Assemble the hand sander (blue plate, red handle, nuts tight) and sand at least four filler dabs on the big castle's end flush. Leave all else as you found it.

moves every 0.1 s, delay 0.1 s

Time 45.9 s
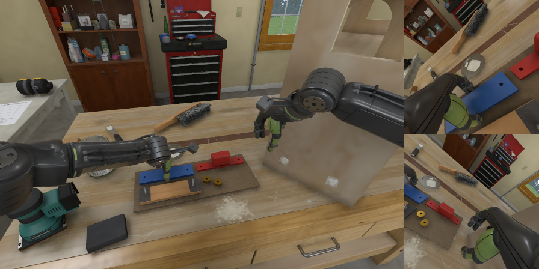C536 R545585359500600500480500598046t515517624i524578625m506577625r490540566l478539560e612553292 L466631373500600500522500402049t515485624i524422626m506422625r490459557l478459552e421555298 E488536

L500495498t502477496r499499499l500500499
L500489498
L499479499
L499471499
L501467494
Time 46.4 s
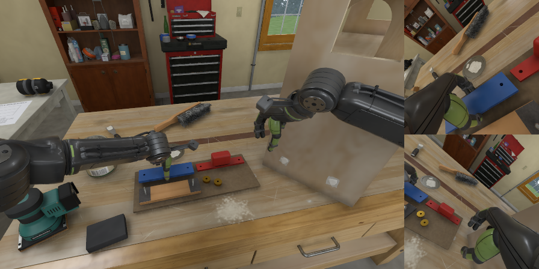C536 R545585359500600500480500598046t515517624i524578625m506577625r490540566l478539560e612553292 L466627373500600500522500402049t515485624i524422626m506422625r490458556l478459551e420552297 E488536

L504468488e495480496
L506478483e497483497
L506489481e496490497
L503496487e497496498
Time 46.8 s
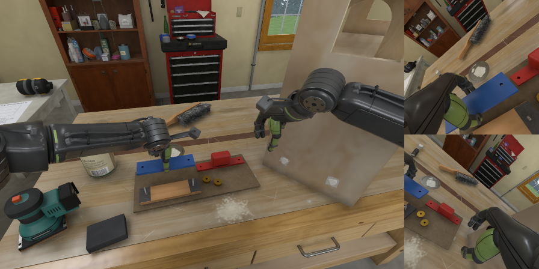C536 R545585359500600500480500598046t515517624i524578625m506577625r490540566l478539560e612553292 L468615369500600500522500402049t515485624i524422626m506422625r490458556l478459551e418544296 E488536

L501498495e499499499
Le502501501
hold
L500499498
